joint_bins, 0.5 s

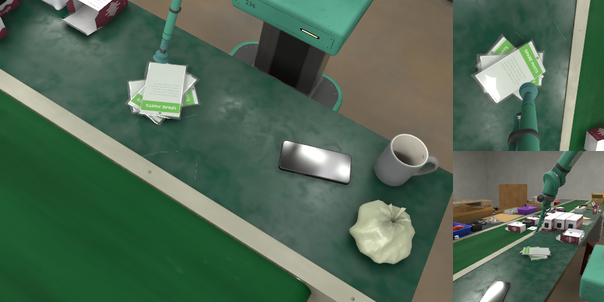R joints 14 -12 31 121 -5 24 60, 489 -103 116, 33 -8 -94, 93 18 31, 40. Torso joints 499. Camera 986 295 820, -47 -20 -86, -53 84 9

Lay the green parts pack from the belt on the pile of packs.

done
